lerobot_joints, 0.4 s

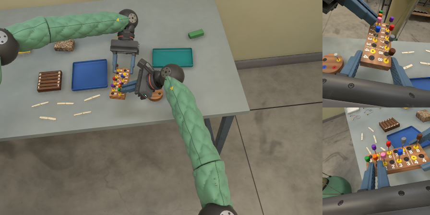R joints 75 6 -77 69 -52 71 -74, 779 306 150, -51 71 -49, 81 59 1, 7. L joints 98 39 -124 57 -25 110 -132, 845 391 127, -69 -51 -50, -59 80 0, 60. Torso joints 639. Camera 407 -262 1074, 37 37 -85, 68 -73 -2
{"right_j1.pos": 74.9, "right_j2.pos": 5.9, "right_j3.pos": -77.3, "right_j4.pos": 68.8, "right_j5.pos": -51.7, "right_j6.pos": 70.8, "right_j7.pos": -74.2, "right_grip.pos": 6, "left_j1.pos": 97.8, "left_j2.pos": 39.2, "left_j3.pos": -123.9, "left_j4.pos": 57.2, "left_j5.pos": -24.5, "left_j6.pos": 110.4, "left_j7.pos": -131.5, "left_grip.pos": 54, "t1.pos": 638.5}

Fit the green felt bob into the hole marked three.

{"right_j1.pos": 75.2, "right_j2.pos": 7.9, "right_j3.pos": -77.3, "right_j4.pos": 71.9, "right_j5.pos": -52.2, "right_j6.pos": 70.4, "right_j7.pos": -73.1, "right_grip.pos": 8, "left_j1.pos": 97.8, "left_j2.pos": 39.2, "left_j3.pos": -123.9, "left_j4.pos": 57.1, "left_j5.pos": -24.4, "left_j6.pos": 110.6, "left_j7.pos": -131.5, "left_grip.pos": 45, "t1.pos": 638.5}
